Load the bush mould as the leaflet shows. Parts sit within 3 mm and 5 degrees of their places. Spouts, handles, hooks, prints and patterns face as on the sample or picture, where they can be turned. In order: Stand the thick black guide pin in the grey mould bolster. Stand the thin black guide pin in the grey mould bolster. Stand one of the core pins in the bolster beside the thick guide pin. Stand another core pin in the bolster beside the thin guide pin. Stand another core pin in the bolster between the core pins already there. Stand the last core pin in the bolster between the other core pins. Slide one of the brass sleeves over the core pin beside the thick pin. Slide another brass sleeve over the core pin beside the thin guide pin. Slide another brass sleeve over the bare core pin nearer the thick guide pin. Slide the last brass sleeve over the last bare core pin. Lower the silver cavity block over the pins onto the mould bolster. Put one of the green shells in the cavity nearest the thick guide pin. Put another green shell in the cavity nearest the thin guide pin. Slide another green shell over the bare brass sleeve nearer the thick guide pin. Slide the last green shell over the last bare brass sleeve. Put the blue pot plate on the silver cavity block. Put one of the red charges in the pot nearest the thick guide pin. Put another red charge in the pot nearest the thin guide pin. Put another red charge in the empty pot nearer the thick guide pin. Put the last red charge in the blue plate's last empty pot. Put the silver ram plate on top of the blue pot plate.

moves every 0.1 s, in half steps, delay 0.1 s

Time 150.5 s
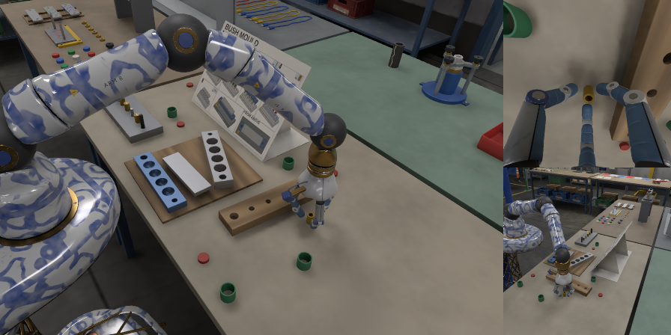C540 R544670406500600500492500600034t500475647i522512647m478513647e474564409

Rt500506500i495497500m505497500
Rt500506500i494497500m505497500
Rt500506500i495497500m505497500
Rt500506500i494497500m505497500
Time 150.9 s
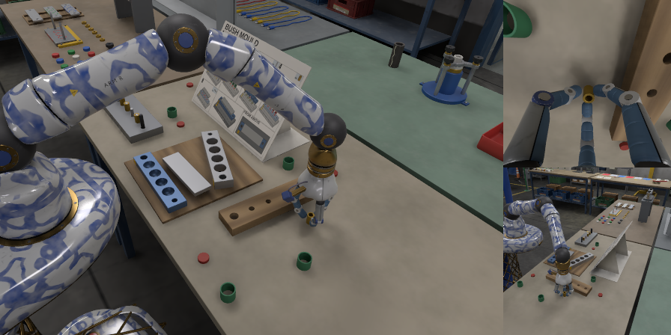C540 R544670406500600500492500600021t500482647i516509647m484509647e474564409

Rt500506499i494497499m505497499
Rt500503498i495497497m504497497
Rt500507496i490494494m510494494
Rt500511494i486491491m515492491
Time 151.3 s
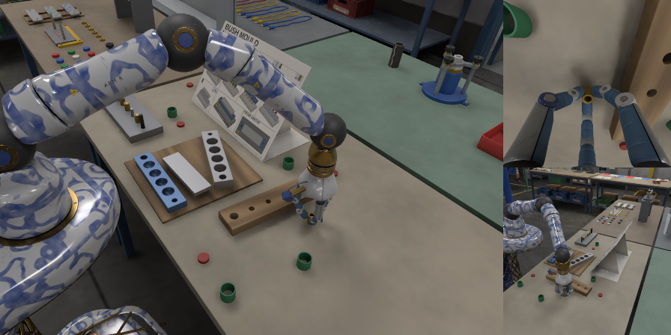C540 R544670406500600500492500600014t500486648i513508648m486508648e474564409

R498492499i486492491
R498478499
R496464505
R488452512
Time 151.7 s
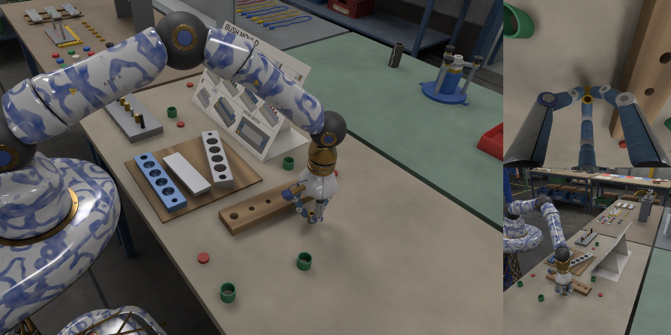C540 R544668406500600500492500600012t500487647i512507646m487507646e474563409

R468456525i487492492
R447474541498500499500
R430488557
R420490566e443460544
